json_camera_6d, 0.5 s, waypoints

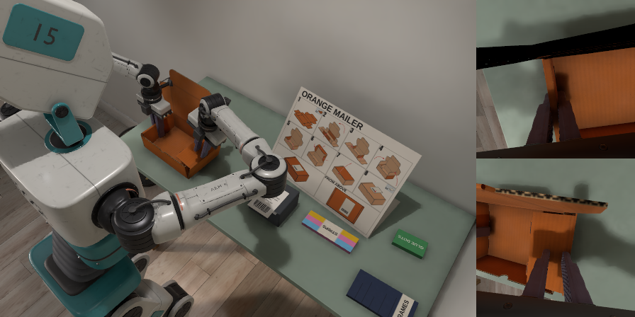R -126 -26 1317, -22 47 85, 71 68 -19, 21. L -294 -98 1464, -1 66 75, 75 50 -43, 9. Base. Camera 1062, -1 -66 -76
{"right": {"position": [-0.126, -0.026, 1.317], "rotation": [0.670, -0.566, 0.481, 0.711, 0.676, -0.194], "gripper": 0.021}, "left": {"position": [-0.294, -0.098, 1.464], "rotation": [0.659, -0.559, 0.503, 0.752, 0.499, -0.430], "gripper": 0.009}, "base": [0.000, 0.000, 0.000]}

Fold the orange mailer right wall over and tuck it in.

{"right": {"position": [-0.130, -0.012, 1.338], "rotation": [0.667, -0.566, 0.485, 0.740, 0.578, -0.344], "gripper": 0.044}, "left": {"position": [-0.293, -0.098, 1.464], "rotation": [0.663, -0.560, 0.496, 0.748, 0.499, -0.437], "gripper": 0.000}, "base": [0.000, 0.000, 0.000]}
